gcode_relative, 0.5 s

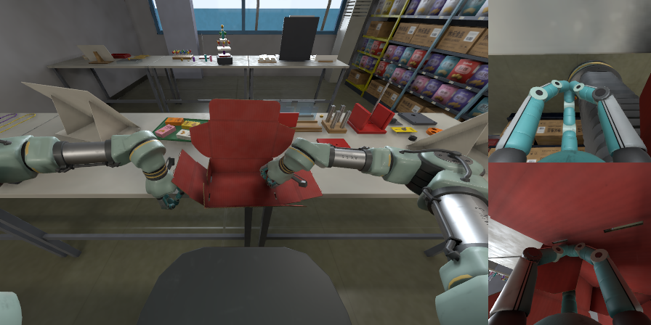R 543 -95 17, 40 27 -88, -55 84 1, 0, tips 0 -9 144, 3 -1 143, -9 4 144. L 429 248 19, 0 0 -100, 49 -87 0, 0, tips 0 7 147, 7 -4 147, -6 -4 148. Base. Head 0 42. Camera 108 1 508, 73 0 -68, 0 -100 0

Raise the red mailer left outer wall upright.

T1 G91 G1 X-0.1 Y0.3 Z0.1 A0.0 B0.0 C0.0 S34.2
T2 G91 G1 X-52.4 Y21.7 Z13.7 A0.0 B0.0 C0.0 S16.9
T2 M100 (thumb) 0.0 16.5 1.7
T2 M100 (index) 13.5 -8.2 2.8
T2 M100 (middle) -15.8 -8.9 2.4
